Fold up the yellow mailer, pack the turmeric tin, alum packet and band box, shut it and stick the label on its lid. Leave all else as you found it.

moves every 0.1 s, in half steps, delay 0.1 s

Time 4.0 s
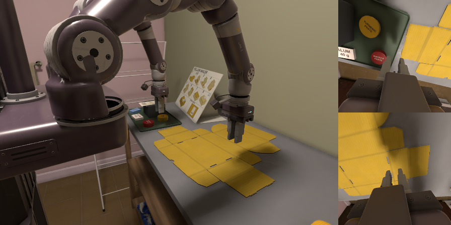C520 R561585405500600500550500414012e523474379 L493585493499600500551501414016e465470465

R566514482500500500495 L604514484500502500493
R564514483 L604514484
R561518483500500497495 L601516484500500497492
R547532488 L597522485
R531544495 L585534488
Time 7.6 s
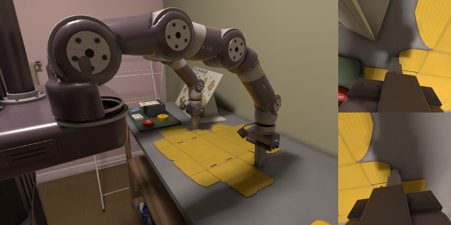C520 R580608403500600500550500414000e533505377 L532607485499600501551501414000e485506457

R493490507511500503500 L500490492492500491500
R491482508521500508500 L502482490485500484500
R491476511530500508500 L505476487479500478500
R490478512537502509500 L505478485475500474500
R486478514538502511500 L505480482471498472500
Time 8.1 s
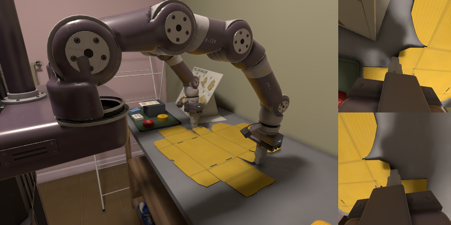C520 R580604403495598519549519415000e536500371 L532602484514598488550482415000e481500462

R485478517538502511500 L508480479471496472500
R484476524536502512500 L512476475472496474500
R482470528531502509500 L513470471476498478500
R478466535520502506500 L519466462486498486500
R471460545508502500500 L524462455
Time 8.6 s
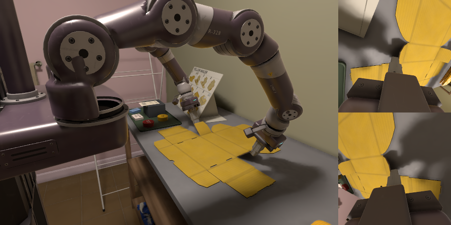C520 R576597410488588545545545423000e537496366 L536595478534589469546456423000e477495466

R465474550497502497500 L527474447504500502500
R462492553489500494500 L528492443511502506500
R463514554486498494500 L531514443511502509500
R468532553487498495500 L531534446510502510500
R472548546490500498500 L525550454507502507500
